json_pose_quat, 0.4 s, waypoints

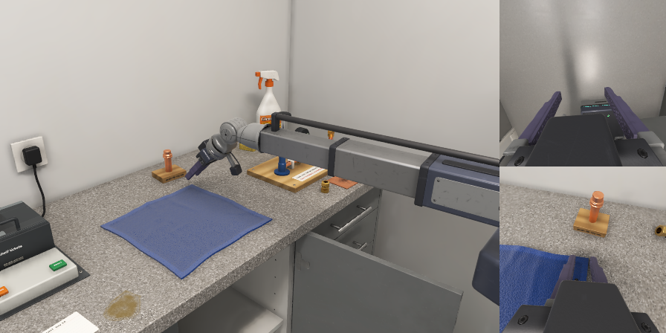R 138 -1084 965, 6 -69 -72, -100 -9 0, 26. L 793 169 899, 0 0 -100, 0 -100 0, 80. Camera 892 -151 1513, -67 -62 -40, -68 73 -1
{"right": {"position": [0.138, -1.084, 0.965], "rotation": [0.254, 0.684, -0.626, 0.276], "gripper": 0.026}, "left": {"position": [0.793, 0.169, 0.899], "rotation": [0.001, -1.000, 0.000, 0.000], "gripper": 0.080}}

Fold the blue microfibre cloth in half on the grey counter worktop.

{"right": {"position": [0.134, -1.100, 0.932], "rotation": [0.180, 0.708, -0.654, 0.197]}, "left": {"rotation": [0.000, -1.000, 0.000, 0.000]}}
